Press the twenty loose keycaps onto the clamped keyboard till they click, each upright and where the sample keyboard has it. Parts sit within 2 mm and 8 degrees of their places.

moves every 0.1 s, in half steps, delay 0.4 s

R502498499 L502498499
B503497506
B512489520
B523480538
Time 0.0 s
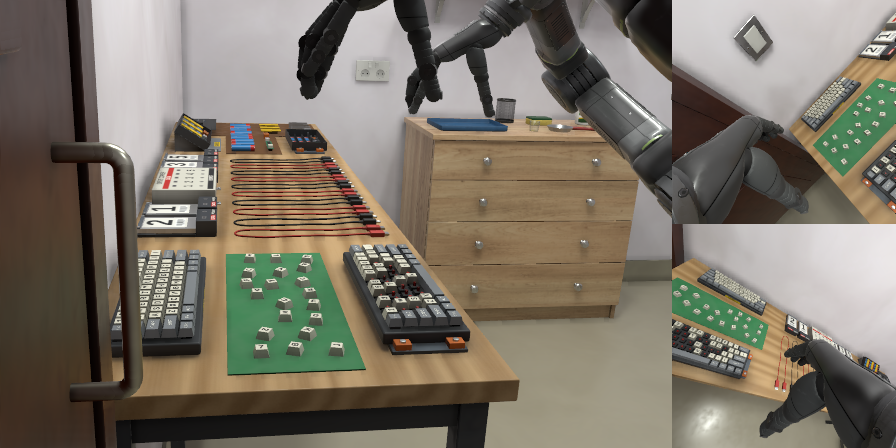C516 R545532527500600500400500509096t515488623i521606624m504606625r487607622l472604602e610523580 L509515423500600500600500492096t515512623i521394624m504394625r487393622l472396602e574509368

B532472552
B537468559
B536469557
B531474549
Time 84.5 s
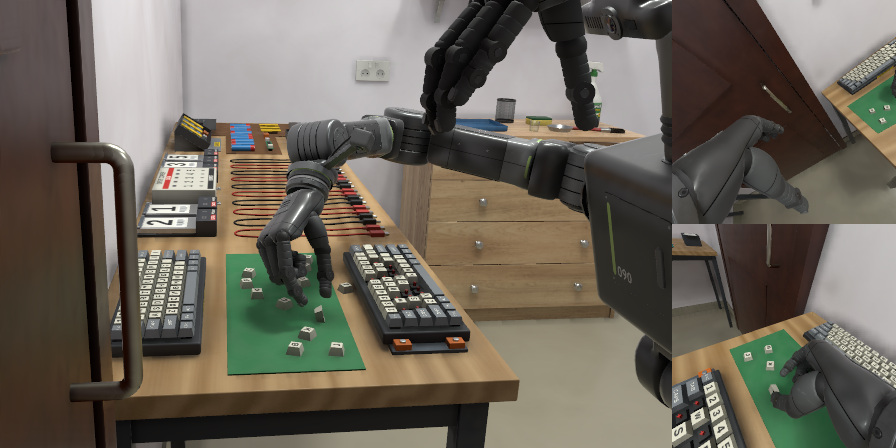C516 R495585462535588469434500425014t515526625i515567626m506543574r490540566l479539559e533549564 L533514381500600500599500517096t515512623i521394624m504394625r487393622l472396602e601519347

R501496493498432501500
R504498498498462501500
R502498504
hold
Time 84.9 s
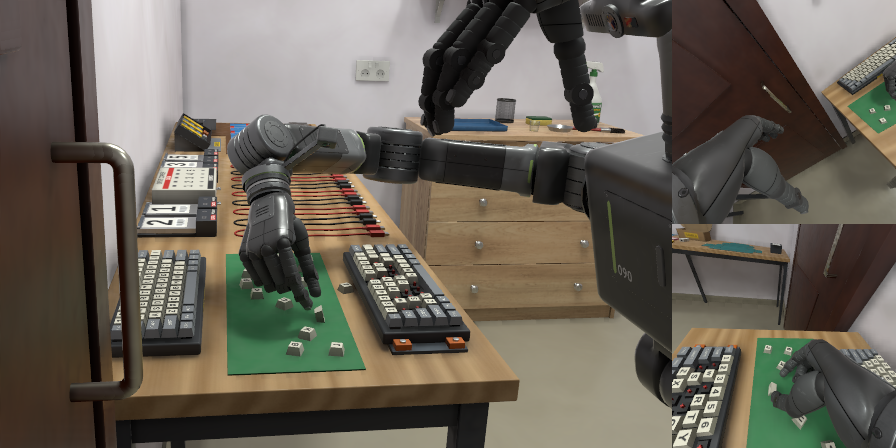C516 R494585460547588492484500401014t515527625i515567626m506543574r490540566l479539559e526555548 L533515381500600500599500517096t515512623i521394624m504394625r487393622l472396602e601518346

hold
R507514505503500501500t500503500i500496500e497500504
R514526506t500505500i500494500e500506513
R516530505t500505500i500494500
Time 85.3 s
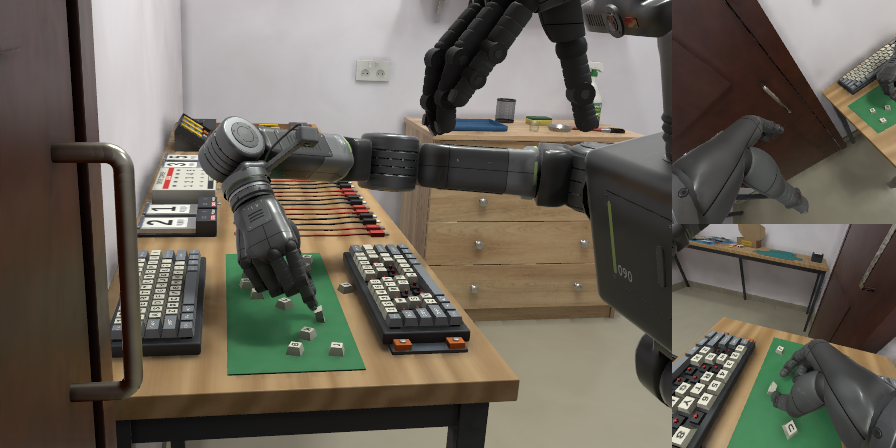C516 R494585460547588503508499400014t515527625i515567626m506543574r490540566l479539559e523555534 L533515381500600500599500517096t515512623i521394624m504394625r487393622l472396602e601518346

R514520504t500505500i500494500
R509514504t500505500i501494500
Rt500503500i500498500
Rt500504499i501494498
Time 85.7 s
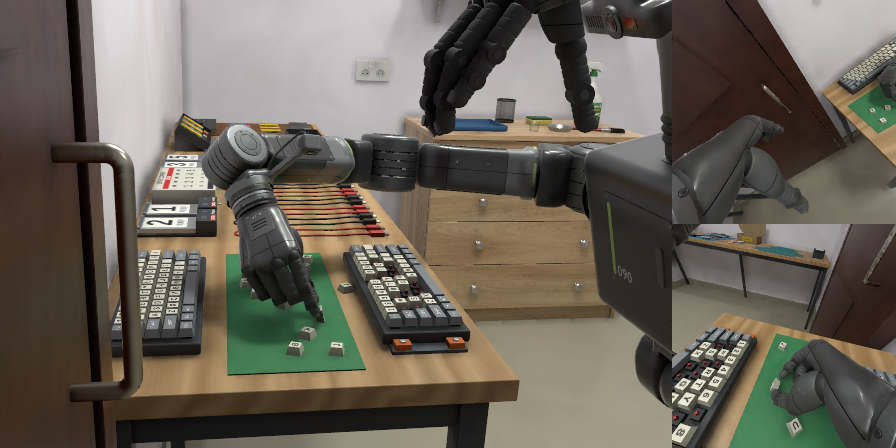C516 R495588461547588504508501400008t515530625i515562626m506544574r490540566l479539559e523556535 L533515380500600500599500517096t515512623i521394624m504394625r487393622l472396602e601519347

Rt501508497i502490496m500500497r500500497l501501498
hold
R503498501t500510497i501490497m500500497r500500497l501500497
R503488501m500500497r500500497l500500498
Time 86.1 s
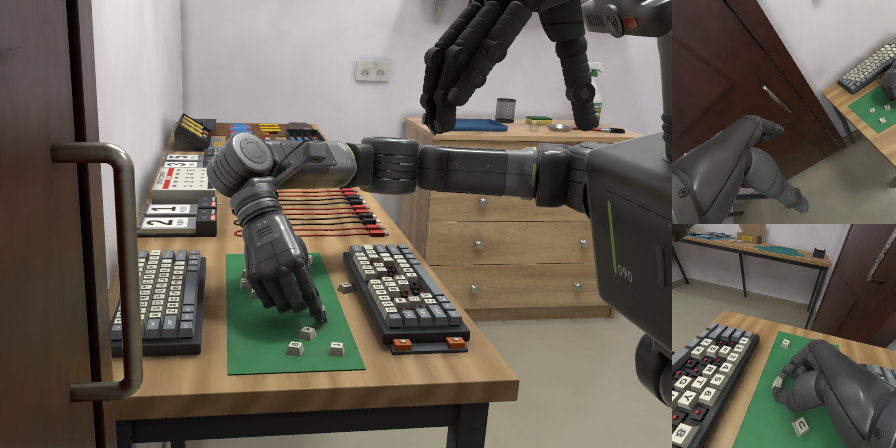C516 R496590461547588504508500400004t515533625i516559626m506544574r490540566l479539559e523557537 L533515381500600500599500517096t515512623i521394624m504394625r487393622l472396602e601518346

R503478501m500500497r500500497l500500498
R503472501t501507498i501493498m500500497r500500497l500500498
R504474503498500505500t501505499i501495499m500500497r500501498l500501498
R506482503496500527500
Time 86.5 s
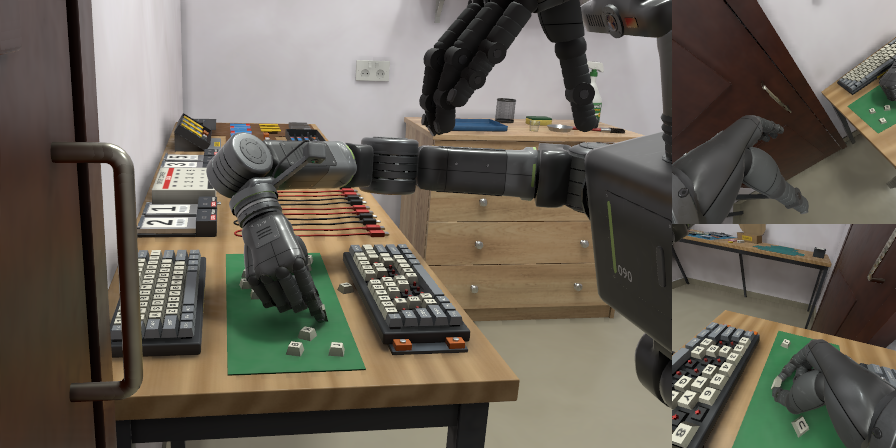C516 R496590461547588504508501400002t515533624i516558626m507544570r490540562l479539556e523557537 L533515381500600500599500517096t515512623i521394624m504394625r487393622l472396602e601519346

R511490503496500552500m499500500r499501500
R515492503495500566500m500500501l500500501e519472574
R516494505495500571500e521470573
R515498503495500571500e523474565
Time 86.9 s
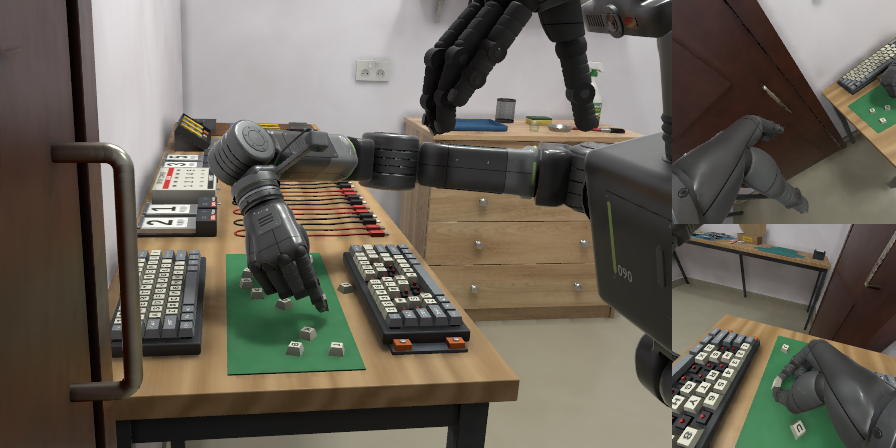C516 R496586461545589504508500400003t515533624i516558626m507544567r490541559l479540554e523556537 L533515380500600500599500517096t515512623i521394624m504394625r487393622l472396602e601518346

R515502503495500571500
R515500503495498571500
R515502503495498571500
R515504503495498571500
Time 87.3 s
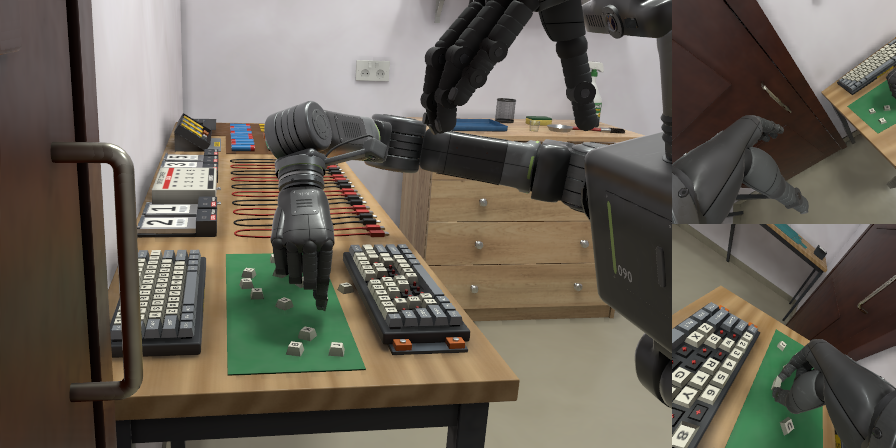C516 R497586461501600501508501400003t515533625i516558626m507544567r490541560l478541554e527550550 L533515381500600500599500517096t515512623i521394624m504394625r487393622l472396602e601518346

R514506501495500566500
R510512502496500543500
R504520500
R498520501
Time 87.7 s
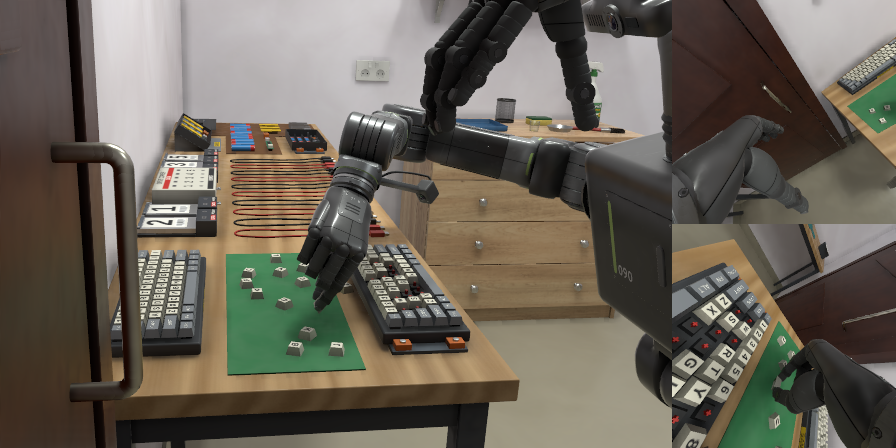C516 R498586461454589497508501400003t515533625i516558626m507544567r490541560l478541555e531548561 L533515381500600500599500517096t515512623i521394624m504394625r487393622l472396602e601518346

R501518502
R501510502
Rt502506498m500500501r500500501
R498502501500500500500
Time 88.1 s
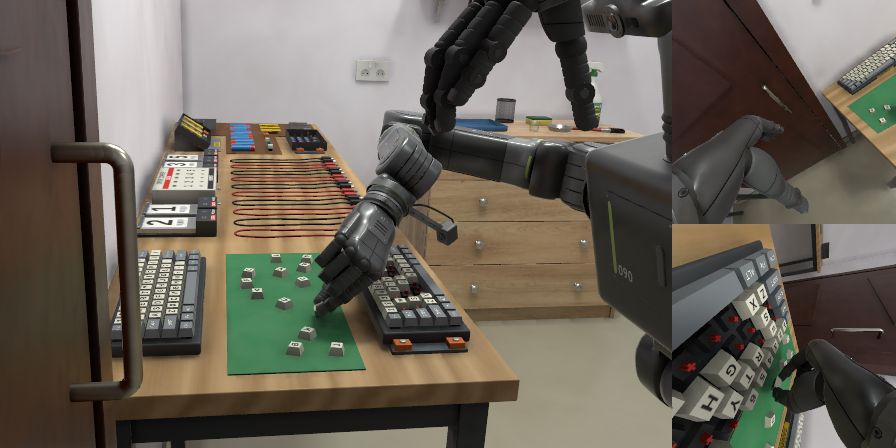C516 R498589461434575495508501400003t515533625i516558626m507544567r490541560l478541555e533551565 L533515381500600500599500517096t515512623i521394624m504394625r487393622l472396602e601518347

Rt502508498i501493498m500500499r500501500
Rt501509498i501493497r500501499l501500499
R499500503500500500500t500505499i500497499m500500499r500500499l500500499
R497500504t500500499i500501500m500500501r500499500l500500501
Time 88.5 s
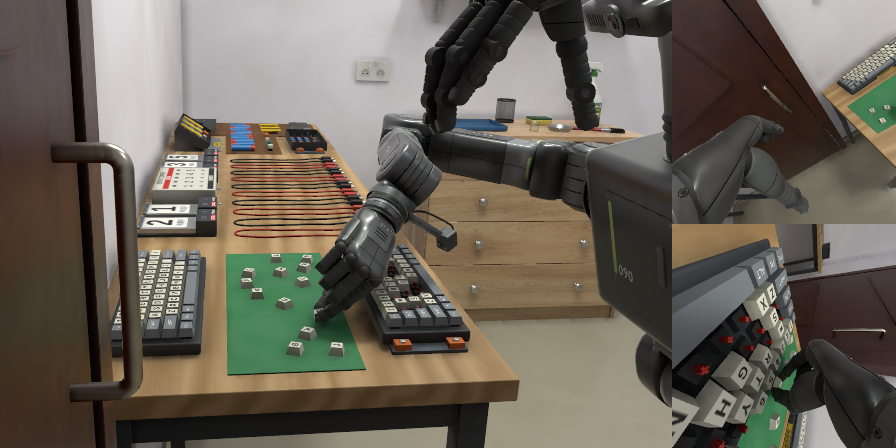C516 R499590461434575495508501400003t515533624i516558626m507544568r490541560l478541555e533552565 L533514381500600500599500517096t515512623i521394624m504394625r487393622l472396602e601518347

Rt500499500l500500501
Rt500498500i500502500
Rt500498500i500502500
Rt500497500i499503500
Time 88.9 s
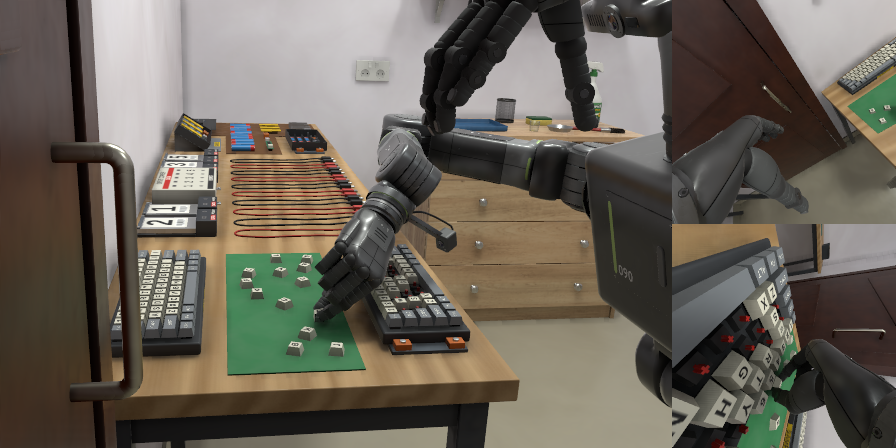C516 R499590461433574495508500400004t515532625i516558626m507544567r490542559l478541554e533552565 L533515381500600500599500517096t515512623i521394624m504394625r487393622l472396602e601518347

R503490501t500494500i499510500m500500502r500500502l500500501
R501478502t500497500i499507500l501499503e501482502
R498468501501500486500t500499500m500500502r500500502
R494468501503500460500t500501500m500500502r500500502l501499503
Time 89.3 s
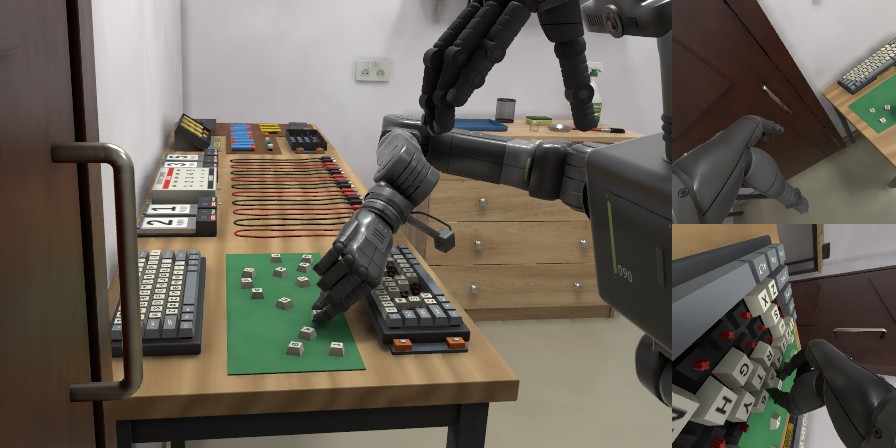C516 R498591461434575495508500400007t515530624i516560626m507544568r490541560l478540555e533552565 L533515381500600500599500517096t515512623i521394624m504394625r487393622l472396602e601518347

R491476500504500439500m499500502r500500502
R489488501504500432500m499500502r500500502
R489496501505500429500m500500502r500500502l500500501
R491502500505500429500m500500502
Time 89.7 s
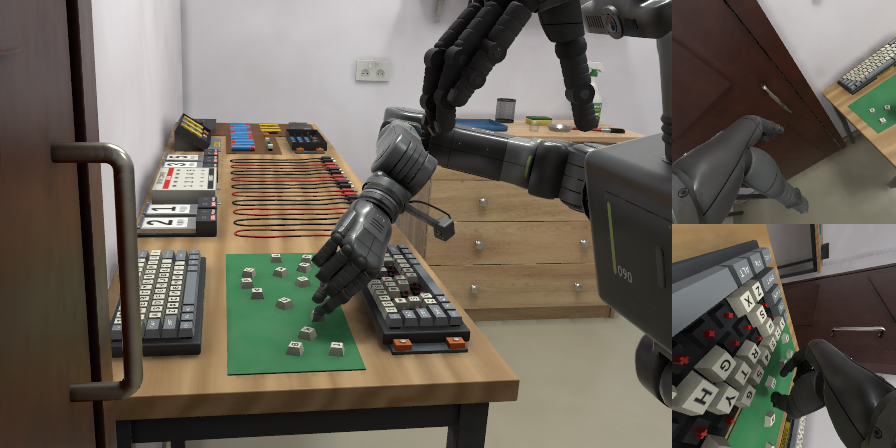C516 R498587461439579496508501400015t515526624i515567626m507544570r490541562l479539558e533549565 L533515381500600500599500517096t515512623i521394624m504394625r487393622l472396602e601519347

R495502498503500442500
Rm500500501
R503498501500500491500r500499501
hold
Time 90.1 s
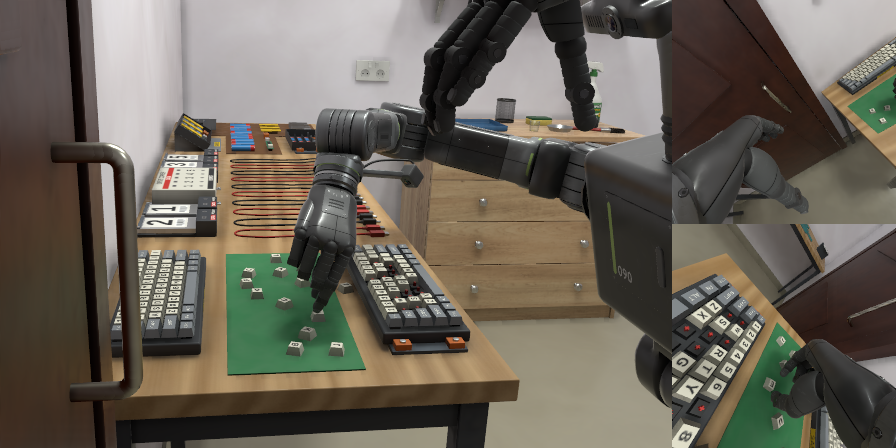C516 R497586461480598499508501400014t515527624i515567626m506544573r490541565l479539559e530547559 L533515381500600500599500517096t515512623i521394624m504394625r487393622l472396602e601519347

hold
R501494502500518500500i500498499
R499490503500538500500t500502500e509476518
R500486504500564500500
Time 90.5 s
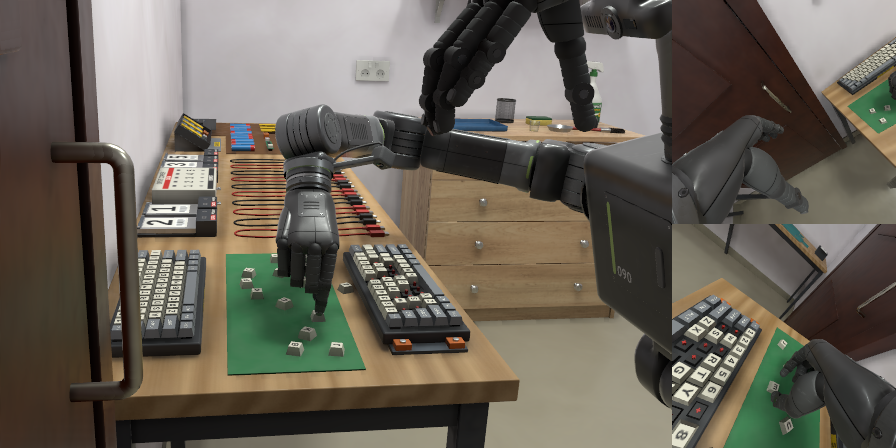C516 R497586461500600500509500400014t515527624i515567626m506544574r490540566l478539560e527549553 L533515381500600500599500517096t515512623i521394624m504394625r487393622l472396602e601519347

R502490504500582500500t500501500
R502494504500592500500
R501496502500596500500
R501498502498598501500e504450478
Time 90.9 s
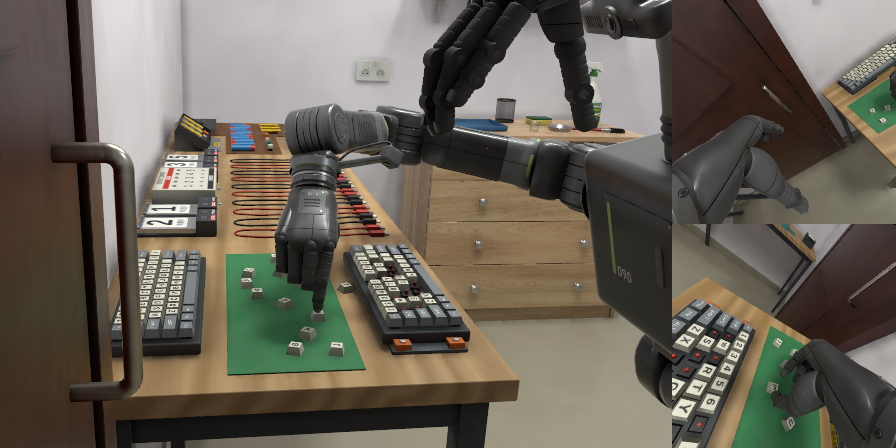C516 R497586461500600500492500400012t515528624i515566625m506544574r490540566l479539560e528548554 L533515381500600500599500517096t515512623i521394624m504394625r487393622l472396602e601519347

R501500502498596501500
R499502503498588501500
R498502501500578500500e492466447
R501506502500560500500
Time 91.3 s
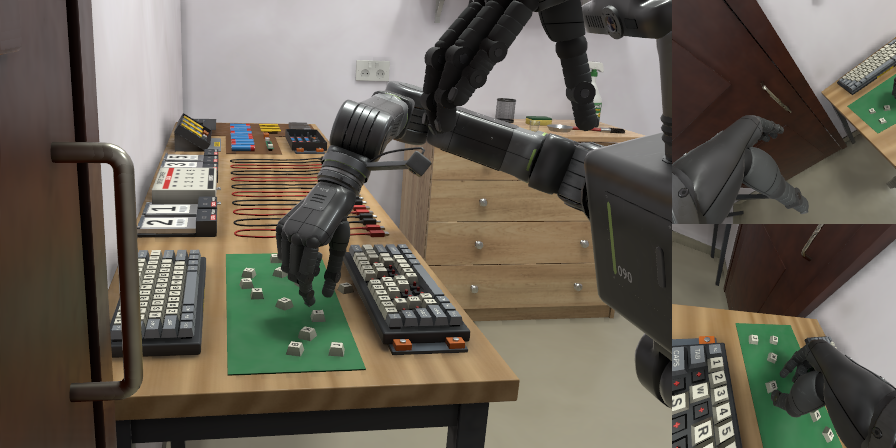C516 R497585462500600501435501424011t515528624i515565625m506544574r490540566l479539560e531538557 L533514381500600500599500517096t515512623i521394624m504394625r487393622l472396602e601519347

R501506502500542500500
R502506504500520500500
hold
hold
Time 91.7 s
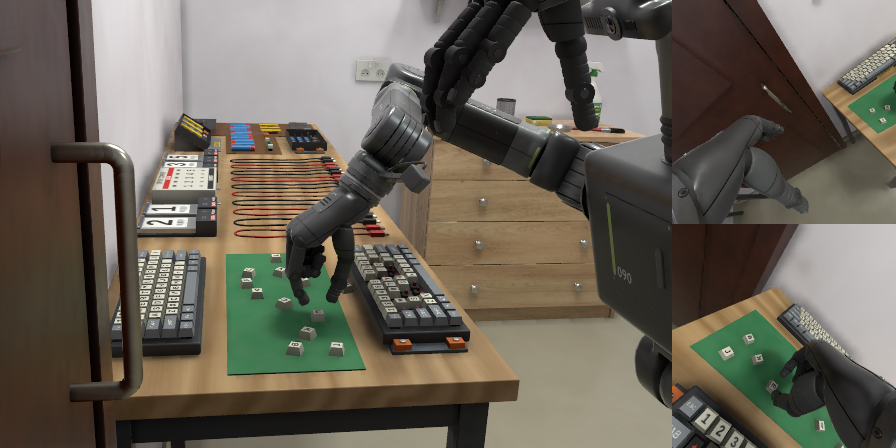C516 R496586462500600500404500472012t515528624i515566625m506544574r490540566l479539560e530531549 L533514381500600500599500517096t515512623i521394624m504394625r487393622l472396602e601519347

R503498501
hold
hold
R501514502500502500500t500503500i500499500
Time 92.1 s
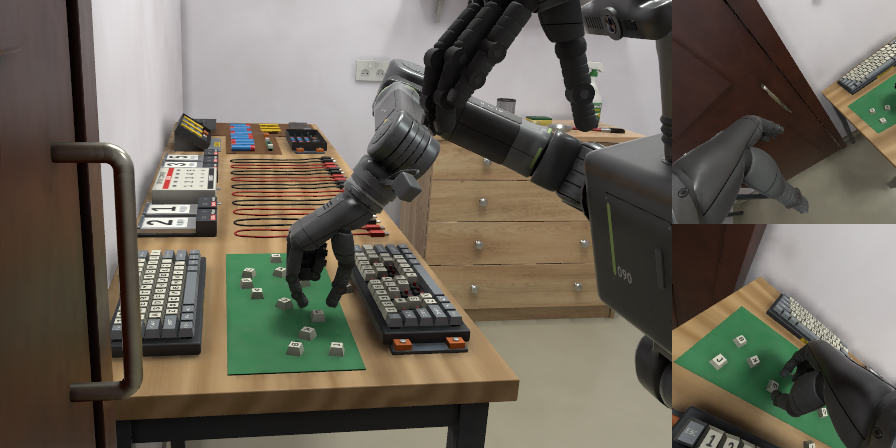C516 R496587462500600500401500485012t515528624i515566625m506544574r490540566l479539560e530529545 L533515381500600500599500517096t515512623i521394624m504394625r487393622l472396602e601519347

R501528502500504500500t500505500i500497500
R501524502500504500500
Rt499505500i500496500
R503502501t500505500i500496500
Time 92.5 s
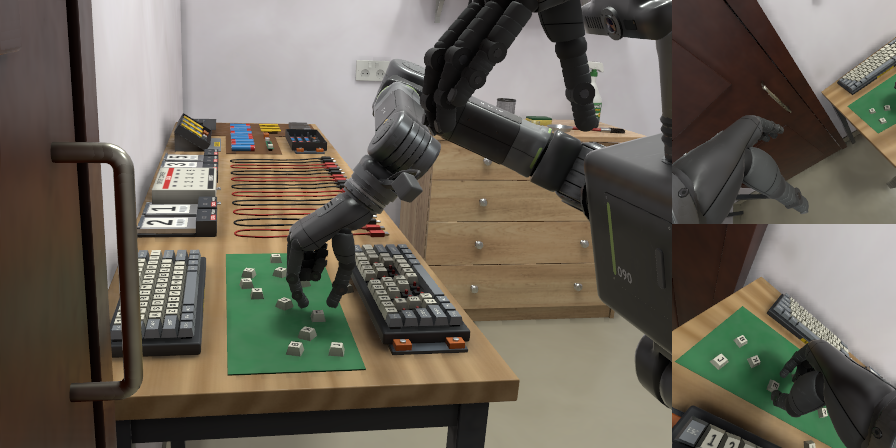C516 R496587462500600500401500485011t515528624i515565625m506544574r490540566l479539560e530529545 L533515381500600500599500517096t515512623i521394624m504394625r487393622l472396602e601519347

R501500502t500505500
R501490502t500507499i500496500
R502478504500498500500t500504499i500498500
R514470504500492500500t501505498i501495498m500500498r500500498l500500498
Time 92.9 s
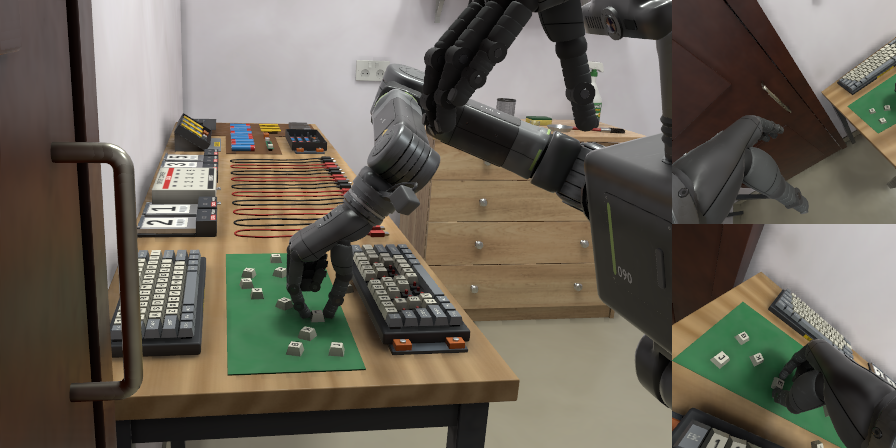C516 R497590462500600500401500487005t515533625i515562625m506544574r490540566l479539560e529531544 L533515381500600500599500517096t515512623i521394624m504394625r487393622l472396602e601519347

R528470505500480500500i501494498m500500497r500500497l501500497
R540470506498460501500t501507498i501493498m500500497r500500497e515492540
R542470507500438500500m500500497r500500497l501500497e517502557
R540472508500424500500i501494499m500500497e518510563
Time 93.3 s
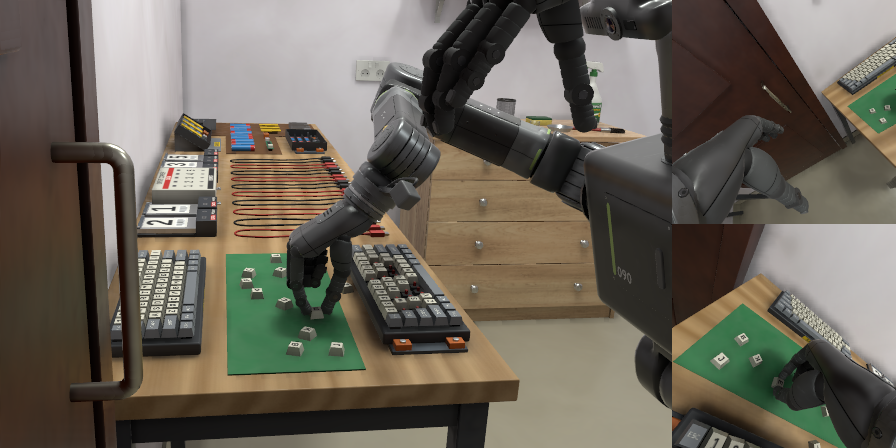C516 R497588462500600500401500486002t515535625i515561626m506544574r490540566l478539560e529530544 L533515380500600500599500517096t515512623i521394624m504394625r487393622l472396602e601519347

R538480507500416500500e516524559
R537486505499412498500m500500498r500501498l500501499e511534551
R534492504499412498500e507540542
R535494506498412501500e503542530
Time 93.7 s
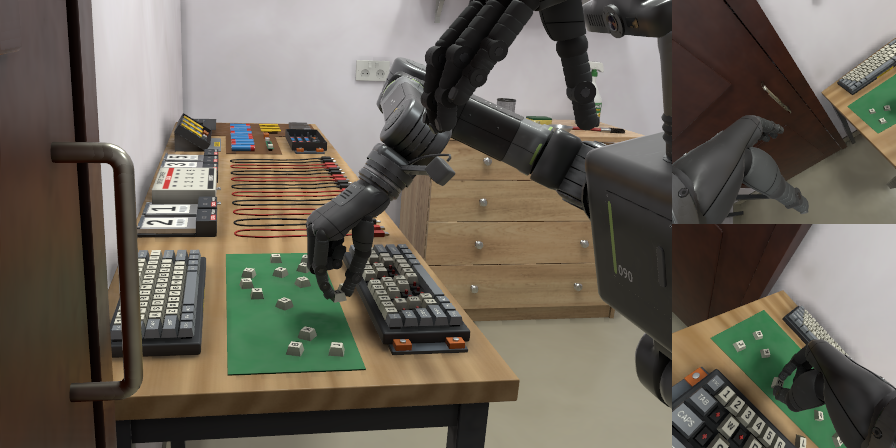C516 R504582462500600501410500456002t515535625i516560625m506544570r490540562l479539556e532529551 L533514381500600500599500517096t515512623i521394624m504394625r487393622l472396602e601518347

R537496505498412501500e497540515
R541500505500416500500
R541498505500426500500
R540500506500446500500
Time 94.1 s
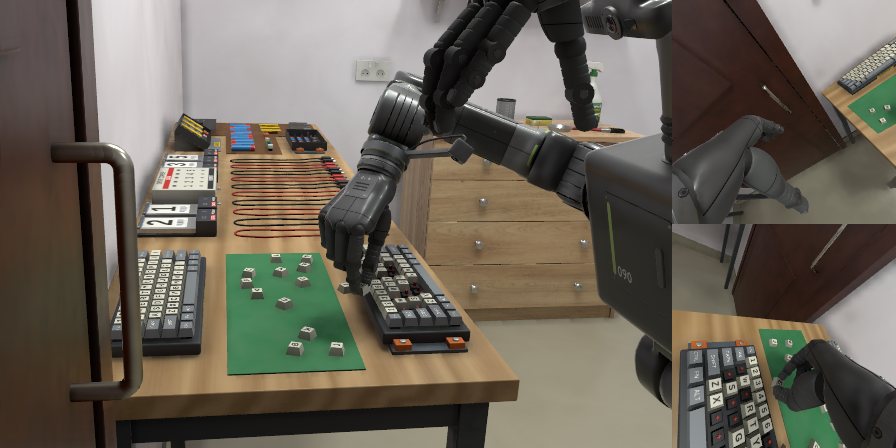C516 R511580463500600501450501413002t515536625i516560626m507544568r490540560l479540554e534534562 L533514381500600500599500517096t515512623i521394624m504394625r487393622l472396602e601519347

R532502505500468500500
R521502505500486500500
hold
hold
